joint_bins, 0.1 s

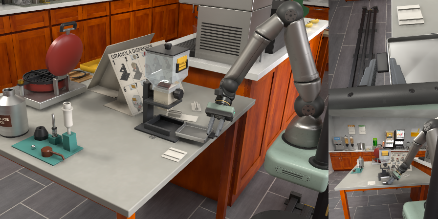R joints -10 16 11 138 76 43 39, 333 274 43, -8 72 -69, 100 10 -2, 25. Torso joints 375. Base. Camera -173 1479 709, 48 -78 -41, -84 -54 4

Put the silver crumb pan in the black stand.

128 131 128 127 131 127 124 35 128 128 128 128
